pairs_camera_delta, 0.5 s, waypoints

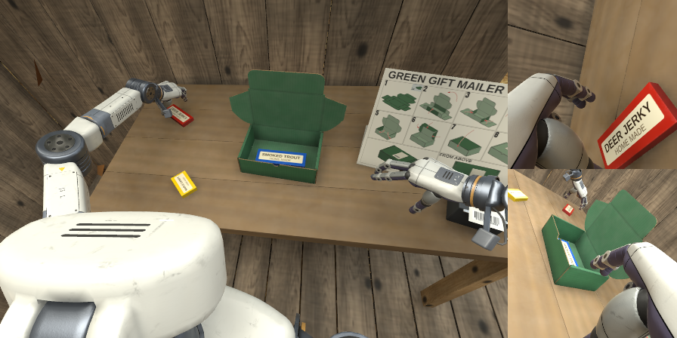R 326 52 612, -21 33 92, -69 -71 10, 96, tips 15 -10 124, 24 103 125, 6 103 125, -10 40 66, -22 40 59. L -321 -257 1071, -22 26 94, -69 65 -33, 91, tips 15 6 124, 23 -100 126, 7 -100 125, -10 -40 66, -21 -39 59. Base. Camera 1533, -10 -60 -80

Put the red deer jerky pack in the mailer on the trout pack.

R: position x=-1 y=+0 z=+1 thumb thumb_x=+0 thumb_y=+0 thumb_z=+0 index index_x=+0 index_y=-1 index_z=+0 middle middle_x=+0 middle_y=+0 middle_z=+0 ring ring_x=+0 ring_y=+0 ring_z=-1 little little_x=+0 little_y=+0 little_z=+0 | L: position x=+2 y=+24 z=+32 rotation rx=-0.2 ry=+0.3 rz=-0.7 grip=-15 thumb thumb_x=+0 thumb_y=-8 thumb_z=+0 index index_x=+0 index_y=+7 index_z=+0 middle middle_x=+0 middle_y=+9 middle_z=+0 ring ring_x=+0 ring_y=+1 ring_z=+0 little little_x=+1 little_y=+0 little_z=-1 | base forward=+0 left=+0 turn_left=+0.0
